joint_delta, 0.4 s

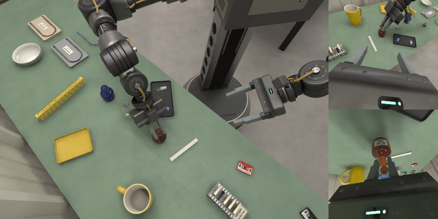R joints 14 81 -12 112 -60 -4 84, 483 -490 65, 51 26 -82, -45 89 0, 23. L joints 96 -3 -99 86 -25 6 -91, 483 -254 183, -3 -83 -56, -99 8 -7, 85. Torso joints 702. Camera 719 -492 707, -45 5 -89, 14 99 -2

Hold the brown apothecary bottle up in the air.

R609491499554395529549477 L481497502499512480507500
